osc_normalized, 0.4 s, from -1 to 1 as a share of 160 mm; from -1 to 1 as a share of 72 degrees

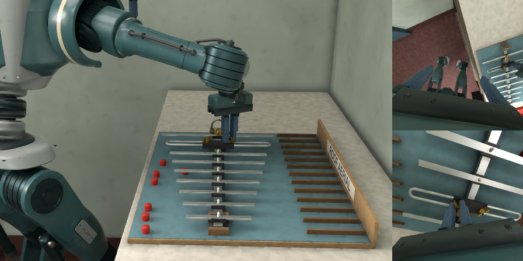R 362 -389 60, 1 1 -100, -88 48 0, 11. L 352 -10 337, 0 0 -100, 0 -100 0, 110. Base. Camera -775 -1076 564, 77 54 -34, 57 -82 0

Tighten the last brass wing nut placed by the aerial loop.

[-0.002, 0.005, -0.001, 0.000, -0.004, -0.189, 0.99, 0.000, 0.000, 0.000, 0.000, 0.000, 0.000, -1.00, 0.000, 0.000, 0.000]
